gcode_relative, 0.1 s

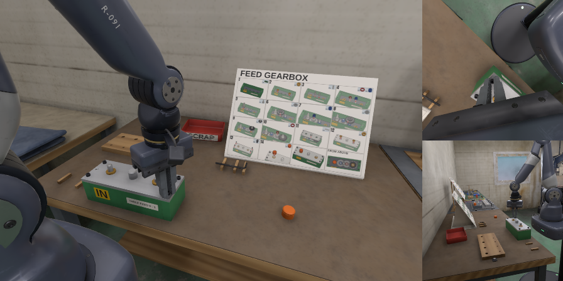R 293 -92 80, 1 0 -100, -86 51 -1, 9. Base. Camera -19 -273 394, 85 24 -48, 28 -96 2

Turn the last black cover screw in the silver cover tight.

G91 G1 X-0.3 Y0.3 Z-0.5 A-0.1 B0.0 C-11.8 S0.0
